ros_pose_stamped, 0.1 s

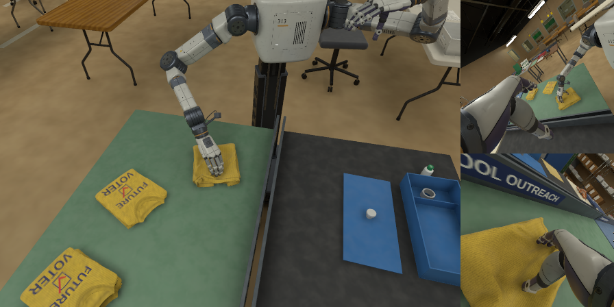R 456 -374 821, 2 1 -100, 88 47 2, 96, tips 15 -9 123, 21 97 126, 4 106 125, -13 106 121, -28 103 103. L 450 121 1365, -1 -39 -92, 3 92 -39, 96, tips 15 12 123, 21 -104 125, 4 -107 126, -12 -107 122, -28 -105 102. Camera 1330 -413 1769, -70 9 -71, 13 99 0
right_pose: {position: {x: 0.4556, y: -0.3735, z: 0.8206}, orientation: {x: 0.514, y: 0.858, z: 0.008, w: 0.006}}
right_gripper: {position: 0.0955}
right_thumb: {thumb_x: 0.0151, thumb_y: -0.0089, thumb_z: 0.1227}
right_index: {index_x: 0.0208, index_y: 0.0971, index_z: 0.1259}
right_middle: {middle_x: 0.0036, middle_y: 0.1061, middle_z: 0.1251}
right_ring: {ring_x: -0.0129, ring_y: 0.1065, ring_z: 0.1214}
right_little: {little_x: -0.0278, little_y: 0.1034, little_z: 0.1028}
left_pose: {position: {x: 0.4501, y: 0.1208, z: 1.3652}, orientation: {x: -0.015, y: -0.980, z: 0.198, w: 0.001}}
left_gripper: {position: 0.0960}
left_thumb: {thumb_x: 0.0150, thumb_y: 0.0121, thumb_z: 0.1228}
left_index: {index_x: 0.0208, index_y: -0.1040, index_z: 0.1248}
left_middle: {middle_x: 0.0041, middle_y: -0.1066, middle_z: 0.1255}
left_ring: {ring_x: -0.0123, ring_y: -0.1070, ring_z: 0.1219}
left_little: {little_x: -0.0280, little_y: -0.1045, little_z: 0.1021}

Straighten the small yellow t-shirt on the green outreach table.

right_pose: {position: {x: 0.4530, y: -0.3711, z: 0.8176}, orientation: {x: 0.576, y: 0.817, z: 0.007, w: 0.006}}
right_gripper: {position: 0.0950}
right_thumb: {thumb_x: 0.0176, thumb_y: -0.0082, thumb_z: 0.1229}
right_index: {index_x: 0.0206, index_y: 0.0975, index_z: 0.1256}
right_middle: {middle_x: 0.0036, middle_y: 0.1059, middle_z: 0.1251}
right_little: {little_x: -0.0280, little_y: 0.1040, little_z: 0.1026}
left_pose: {position: {x: 0.4502, y: 0.1205, z: 1.3652}, orientation: {x: -0.015, y: -0.980, z: 0.198, w: 0.001}}
left_thumb: {thumb_x: 0.0151, thumb_y: 0.0120, thumb_z: 0.1233}
left_index: {index_x: 0.0208, index_y: -0.1056, index_z: 0.1238}
left_middle: {middle_x: 0.0041, middle_y: -0.1065, middle_z: 0.1256}
left_ring: {ring_x: -0.0124, ring_y: -0.1070, ring_z: 0.1219}
left_little: {little_x: -0.0279, little_y: -0.1040, little_z: 0.1021}
